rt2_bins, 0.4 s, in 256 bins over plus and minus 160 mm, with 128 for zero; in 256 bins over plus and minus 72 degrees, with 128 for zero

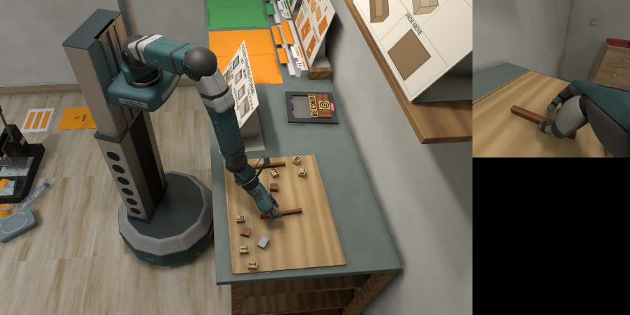R 641 -261 49, 51 25 -82, 43 -90 0, 14, tips 15 26 124, 15 68 125, 7 44 74. Base. Camera 677 -956 1172, -17 61 -77, 96 27 0

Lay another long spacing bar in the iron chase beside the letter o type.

0 136 132 114 128 126 128 220 128 129 128 128 128 128 128 128 128 128 128 128
